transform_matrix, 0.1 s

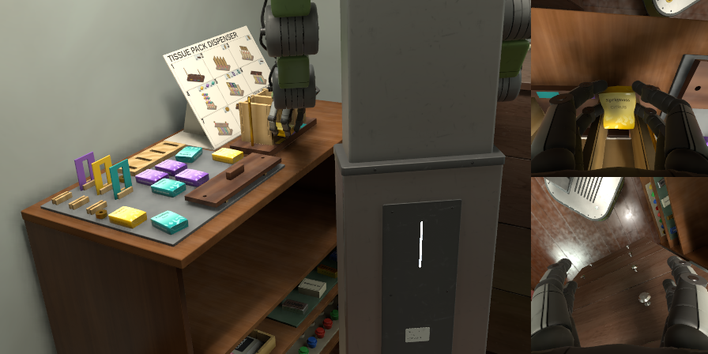R 369 -195 149, 0 0 -100, 87 50 0, 126, tips 18 -74 147, 18 74 147, -18 74 147, -18 -74 147. L 509 202 64, 5 9 -100, -85 53 0, 32, tips 18 24 146, 18 -24 147, -18 -26 147, -18 27 147. Base. Camera -1165 267 672, 91 0 -41, -3 -100 -7
right matrix: -0.501 0.866 -0.005 0.369 0.866 0.501 0.002 -0.195 0.004 -0.003 -1.000 0.149; gripper: 0.126; thumb: 0.018 -0.074 0.147; index: 0.018 0.074 0.147; middle: -0.018 0.074 0.147; ring: -0.018 -0.074 0.147
left matrix: -0.531 -0.846 0.049 0.509 -0.842 0.533 0.086 0.202 -0.099 0.005 -0.995 0.064; gripper: 0.032; thumb: 0.018 0.024 0.146; index: 0.018 -0.024 0.147; middle: -0.018 -0.026 0.147; ring: -0.018 0.027 0.147
base: 0.000 0.000 0.000

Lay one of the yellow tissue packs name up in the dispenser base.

right matrix: -0.500 0.866 -0.005 0.368 0.866 0.501 0.001 -0.195 0.004 -0.004 -1.000 0.149
left matrix: -0.530 -0.846 0.054 0.509 -0.842 0.533 0.085 0.201 -0.101 -0.001 -0.995 0.043; middle: -0.018 -0.023 0.146; ring: -0.018 0.025 0.146
